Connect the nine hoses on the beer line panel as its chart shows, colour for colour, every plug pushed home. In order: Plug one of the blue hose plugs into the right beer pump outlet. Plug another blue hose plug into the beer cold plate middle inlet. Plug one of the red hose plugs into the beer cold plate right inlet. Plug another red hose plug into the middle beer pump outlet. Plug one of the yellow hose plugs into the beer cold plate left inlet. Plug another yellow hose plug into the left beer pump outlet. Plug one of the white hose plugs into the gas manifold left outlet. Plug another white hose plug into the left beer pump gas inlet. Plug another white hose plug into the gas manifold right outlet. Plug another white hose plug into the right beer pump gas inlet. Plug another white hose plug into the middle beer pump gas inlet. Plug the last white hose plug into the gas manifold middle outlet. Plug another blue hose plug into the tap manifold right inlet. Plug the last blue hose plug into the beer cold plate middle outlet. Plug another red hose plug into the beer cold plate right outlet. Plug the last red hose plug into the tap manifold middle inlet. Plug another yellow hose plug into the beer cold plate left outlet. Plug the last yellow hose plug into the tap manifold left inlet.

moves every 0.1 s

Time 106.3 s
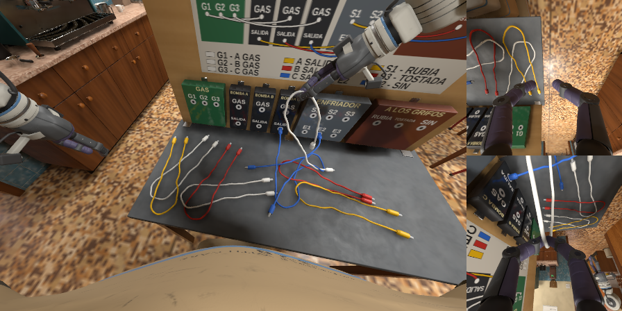C555 R545560344447581526456500410000t500497645i500507646e617514285 L409583313504598520401500517027t500522646i500478647e369508261 E500554

R535473487504508509500
R536476486504508508500
R535478486504508508500
R533480487504508507500
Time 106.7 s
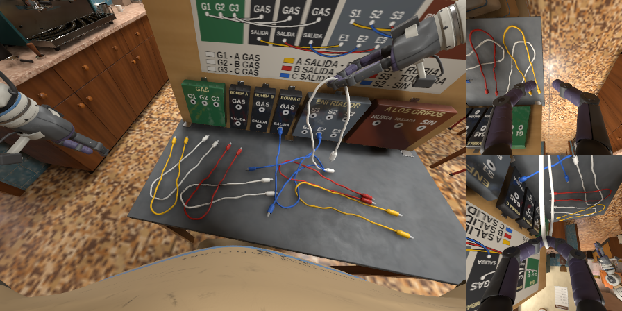C555 R560549340441571538445500416000t500497645i500507646e630519271 L409583313504598520401500517027t500522646i500478647e369508261 E500554

R528484489504506506500e516507473
R523486491503505505500
R515490493502503503500
R510493495502502502500
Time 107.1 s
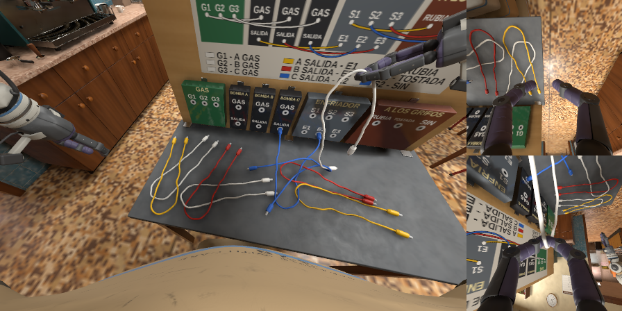C555 R570544336440565546439500421000t500497645i500507646e636522261 L409583313504598520401500517027t500522646i500478647e369508262 E500554

R505495497
R502497498500501500500
R500498499
hold
